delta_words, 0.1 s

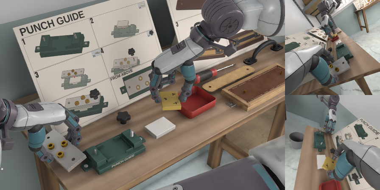R 87 597 820, 0 100 1, -100 0 -8, 28, tips 21 25 153, 22 90 155, 9 56 79. L -185 643 666, 17 98 13, -68 21 -70, 48, tips 21 -25 153, 34 -92 155, 9 -93 154. Camera 1442, 1 59 81, 100 -2 0

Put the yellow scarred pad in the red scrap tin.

R right 24 down 1 away 22 tipnear 1 ccw 9 close 15t501513498i502488498m500499501 L up 1 close 15t503470492i497516497m499514496
